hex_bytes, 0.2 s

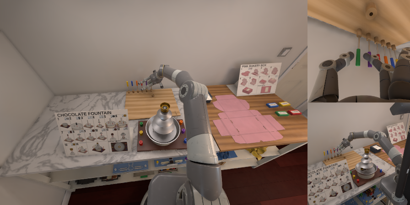R -18 651 912, -35 76 54, -84 -1 -54, 26, tips 0 -26 176, 30 122 160, 0 24 178, -30 124 158. Base. Camera 782, 0 71 70, 100 0 0

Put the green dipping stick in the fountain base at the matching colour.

8037FC853800800800D41800800800800800800800800800800800800800800800
